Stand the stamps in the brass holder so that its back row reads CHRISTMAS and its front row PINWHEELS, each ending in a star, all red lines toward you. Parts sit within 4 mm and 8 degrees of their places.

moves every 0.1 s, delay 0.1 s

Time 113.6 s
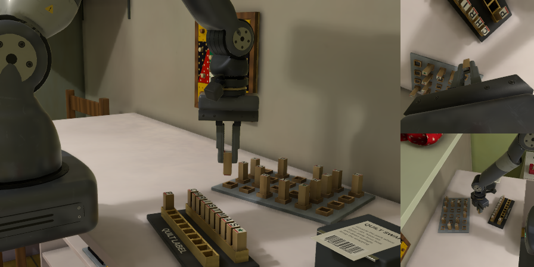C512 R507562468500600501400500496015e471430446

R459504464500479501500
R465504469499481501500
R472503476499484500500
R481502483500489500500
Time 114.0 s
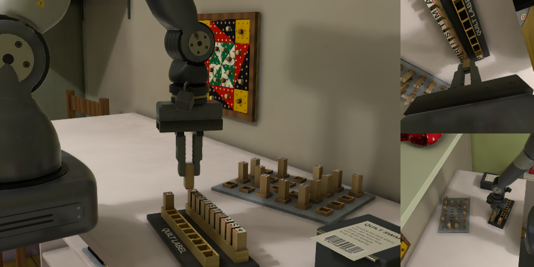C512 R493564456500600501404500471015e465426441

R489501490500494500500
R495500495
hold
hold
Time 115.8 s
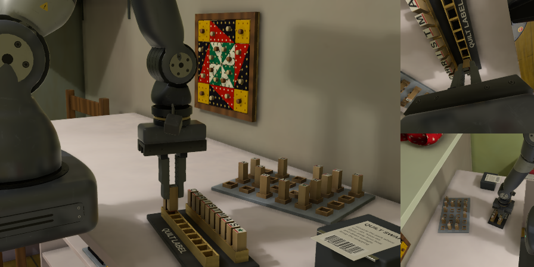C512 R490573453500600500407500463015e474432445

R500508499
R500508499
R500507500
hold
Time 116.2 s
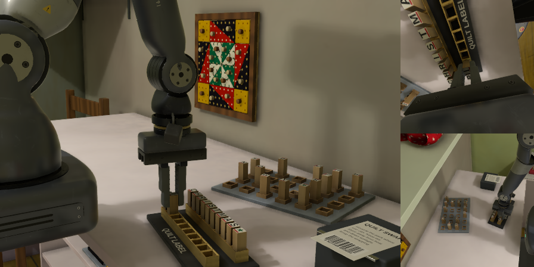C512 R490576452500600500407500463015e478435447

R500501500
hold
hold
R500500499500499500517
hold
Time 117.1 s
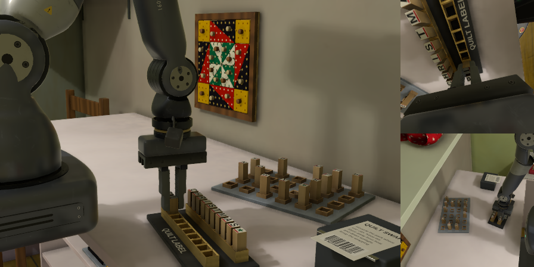C512 R490577452500600500407500463023e479435447

hold
hold
R499498500
R499493500
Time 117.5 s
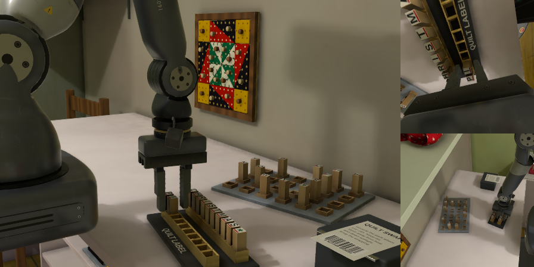C512 R489577453500600500407500463032e478435447

R500487500
R502482503
R505480507500499500500
R510485516500498500500
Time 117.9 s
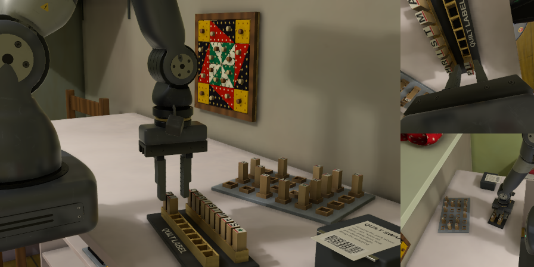C512 R491569455500600500408500462032e471430444

R515492525500496500500
R522497536500494500500
R527499544500494500500
R530501549500494500500
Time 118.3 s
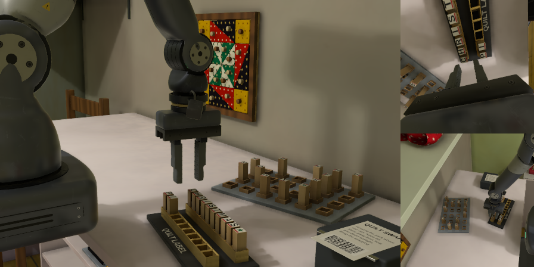C512 R501568471500600500411500454032e471432450

R532501552501493500500
R532500553501493500500
R532500553501493500500
R531500551500493500500
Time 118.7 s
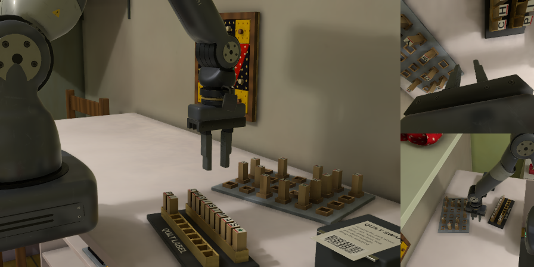C512 R513568492500600500416500446032e477440461

R530500548500493500500
R525500541501494499500
R520500532501495499500
R513499521501497500500
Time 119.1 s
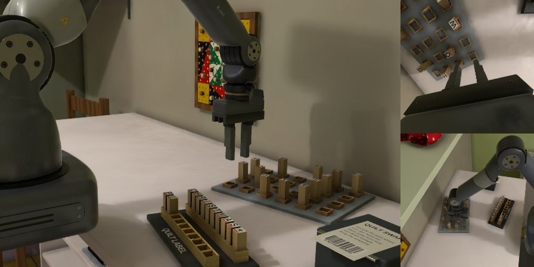C512 R525568511500600500421499438032e481449470

R507499512501498500500
R503499505
hold
hold
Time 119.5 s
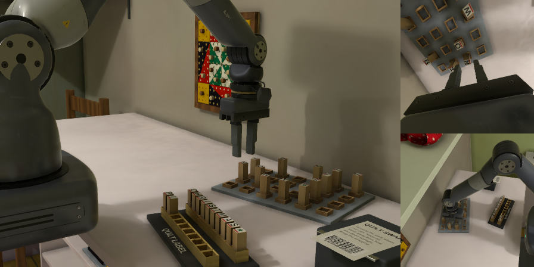C512 R526568513500600500422500437032e482451472

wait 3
R500498498
hold
hold
R499500499
hold
R499501499
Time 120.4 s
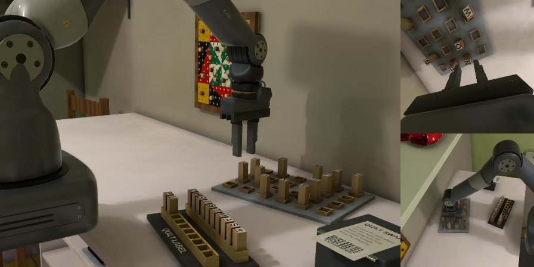C512 R526568513500600500422500437032e482451471

R499506499500499500500
R499513499500498500500
R499517499
R499518499
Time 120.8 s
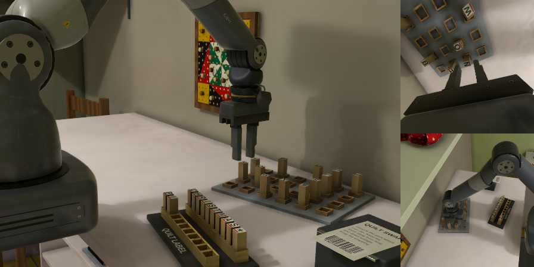C512 R526572513500600500423500436032e483454473

R499514499
R499509499500500500468
hold
R500500499
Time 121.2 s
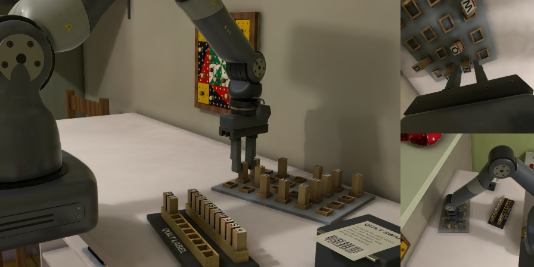C512 R526578513499600500423500436023e485457474

hold
hold
hold
R500499499500498500500
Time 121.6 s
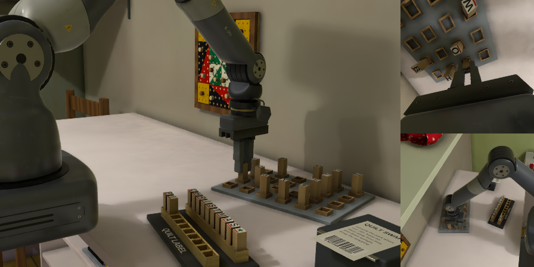C512 R526578513500600500423500436015e485457474

R500499499500492500500
R500498499500487500500
R499493499500490500500
R499486499
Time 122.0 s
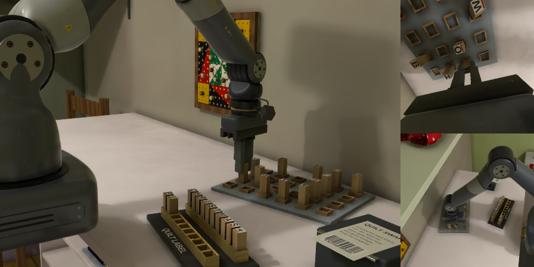C512 R526577513499600500433499426015e485456474

R499477499
R499472498
R497471495500501500500
R494474489500502500500
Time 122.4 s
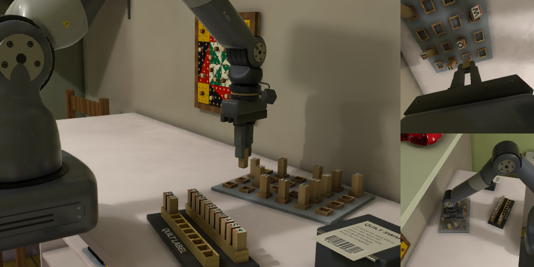C512 R526566512500600500433500426015e481450470

R489482479500504500500
R484491469500507500500
R479497459500509500500
R474498450500510500500
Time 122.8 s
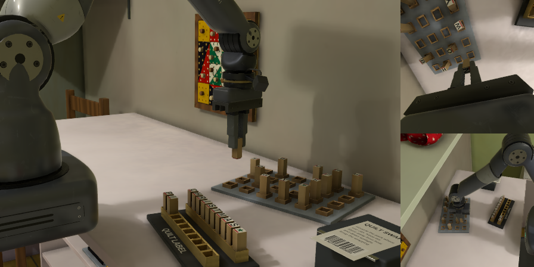C512 R519562500500600500426500433015e476441463

R471499445500510500500
R470500443500510500500
R469502442500510501500
R470502443499510501500
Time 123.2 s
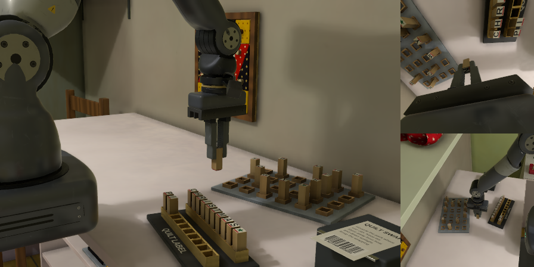C512 R505562473500600501416500447015e470432450

R471503444499511500500
R473503448500510500500
R476503455500509500500
R482503465499507500500
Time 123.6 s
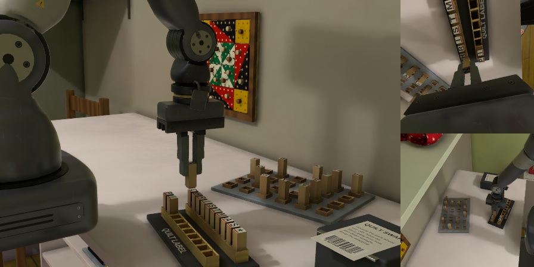C512 R495563454500600501409500458015e466427440

R488503476499505500500
R493502486
R496500494500501500500
hold
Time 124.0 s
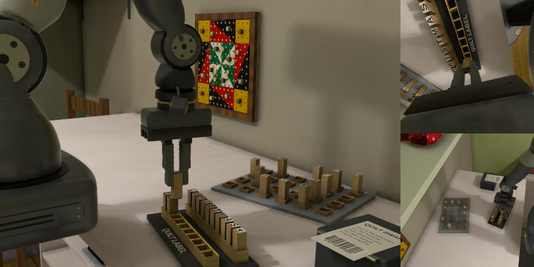C512 R491564447500600501407500463015e466426437

hold
hold
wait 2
R501501500
hold
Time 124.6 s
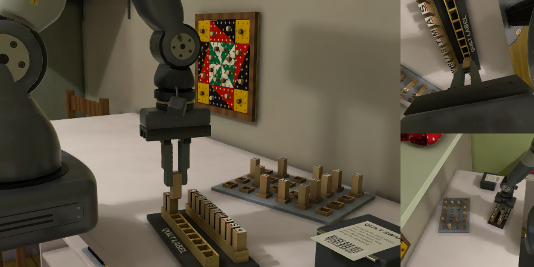C512 R491564447500600501407500463015e466426437

hold
hold
R500506499
R499513500
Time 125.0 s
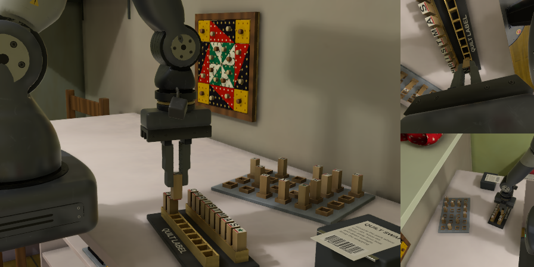C512 R491565447500600501407500463015e467427437

R499517500
R500516500
R500513499
R500510499
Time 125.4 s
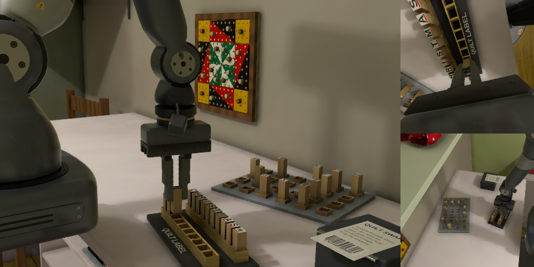C512 R491573447500600501407500463015e475431441

R500508500
R499508500
R499508500
R500507499
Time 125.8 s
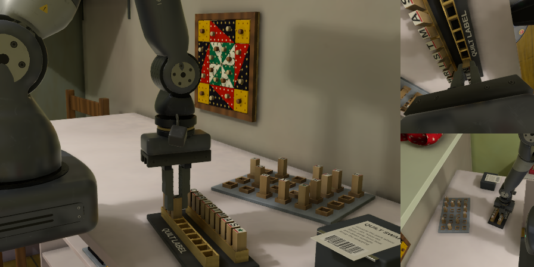C512 R491576448500600501407500463015e479434443

R500504499
hold
hold
hold
R500500500500500500517
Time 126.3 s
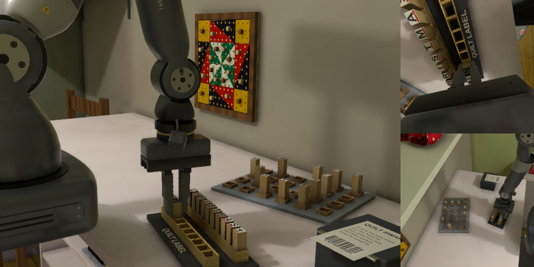C512 R491577447500600501407500463015e480435443

hold
hold
hold
R500496499
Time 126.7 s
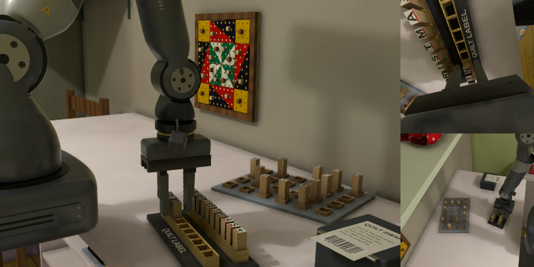C512 R491577448500600501407500463032e480435443

R500490499
R501484501500499500500
R504479504500498500500
R511481510500496500500
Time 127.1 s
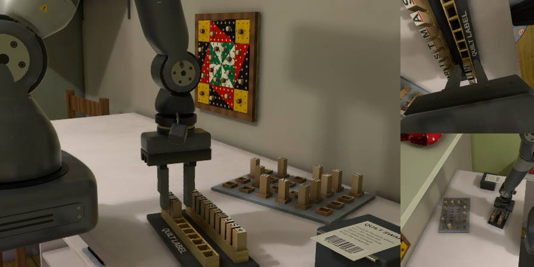C512 R492572448500600501408500462032e474430441

R518489517500492500500
R528496526500488500500
R537499535500485500500
R543500540500483500500
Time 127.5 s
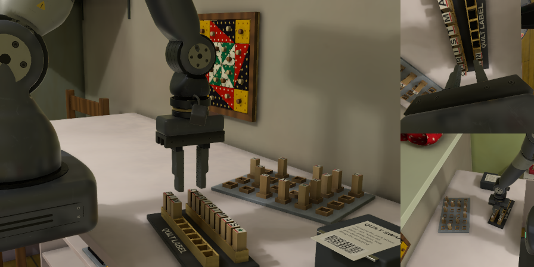C512 R501568457500600500414500450032e474432444

R546500543500483500500
R546500544500483500500
R546501544500482500500
R540501538501484500500
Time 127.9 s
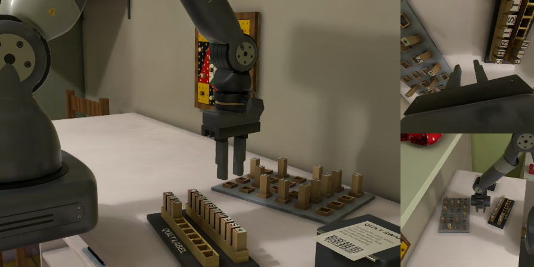C512 R523568478499600499432499427032e482440454

R534500531501486499500
R524500522501490499500
R515500514500493500500
R508499508
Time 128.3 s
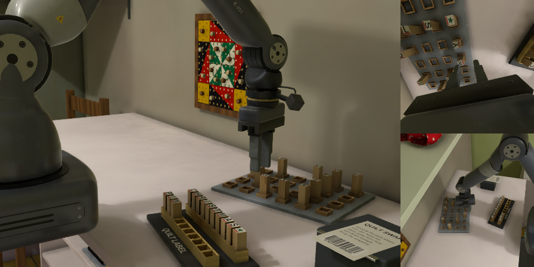C512 R534568488499600500444500417032e487447459

R503499502501499499500
hold
hold
R499499499500500500500
